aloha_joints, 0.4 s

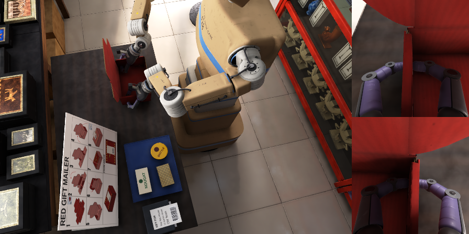R joints 72 14 -94 86 -63 -54 -119, 504 -128 11, 59 -3 -81, -3 -100 2, 5, tips 0 -9 129, 0 13 129. L joints 77 7 -108 87 -57 -59 -108, 502 90 17, 70 1 -71, 0 -100 -2, 5, tips 0 10 129, 0 -11 130. Torso joints 405. Base. Camera 441 700 1191, -13 -38 -92, -97 23 4
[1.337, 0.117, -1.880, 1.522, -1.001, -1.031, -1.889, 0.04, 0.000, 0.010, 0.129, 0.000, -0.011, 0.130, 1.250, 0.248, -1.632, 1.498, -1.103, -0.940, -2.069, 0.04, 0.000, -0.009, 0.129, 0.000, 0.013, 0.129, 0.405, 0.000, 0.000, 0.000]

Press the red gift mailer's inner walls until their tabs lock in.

[1.331, 0.113, -1.909, 1.525, -0.962, -1.060, -1.894, 0.00, 0.000, 0.008, 0.128, 0.000, -0.005, 0.127, 1.242, 0.258, -1.659, 1.528, -1.056, -0.994, -2.072, 0.00, 0.000, -0.006, 0.127, 0.000, 0.007, 0.127, 0.404, 0.000, 0.000, 0.000]
